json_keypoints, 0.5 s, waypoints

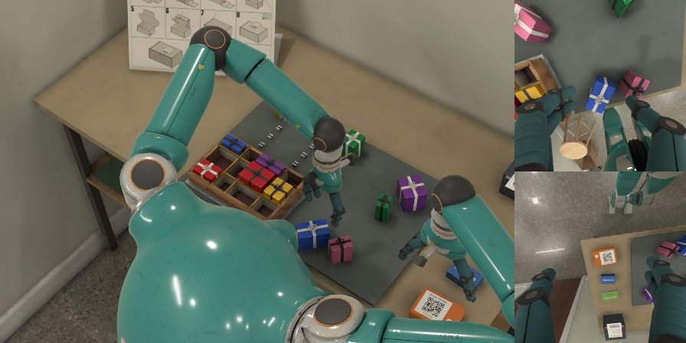R 301 -251 279, 0 0 -100, 0 100 0, 126, tips 0 -75 146, 12 74 147, -12 74 147. L 364 91 122, -5 0 -100, -27 -96 1, 72, tips 0 46 146, 12 -43 148, -12 -43 148. Base. Camera -485 -653 1620, 42 48 -77, 70 -72 -6
{"right": {"points": [301.5, -251.5, 399.1, 300.9, -324.1, 278.9, 301.1, -178.1, 279.4], "thumb": [0.0, -74.9, 145.6], "index": [11.5, 73.7, 146.7], "middle": [-11.5, 73.7, 146.7]}, "left": {"points": [370.3, 90.3, 242.0, 351.3, 46.1, 122.8, 376.1, 134.9, 121.6], "thumb": [0.0, 46.2, 146.3], "index": [11.5, -43.1, 147.6], "middle": [-11.5, -43.1, 147.7]}, "base": [0.0, 0.0, 0.000]}

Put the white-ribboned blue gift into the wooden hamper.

{"right": {"points": [301.2, -251.6, 399.4, 300.7, -324.3, 279.1, 300.9, -178.2, 279.6], "index": [11.5, 73.6, 146.8], "middle": [-11.5, 73.6, 146.8]}, "left": {"points": [355.7, 94.1, 222.9, 376.5, 46.7, 102.6, 329.2, 140.5, 103.3], "thumb": [0.0, 52.0, 145.6], "index": [11.5, -50.5, 146.8], "middle": [-11.5, -50.1, 147.0]}, "base": [-0.1, -0.1, 0.000]}
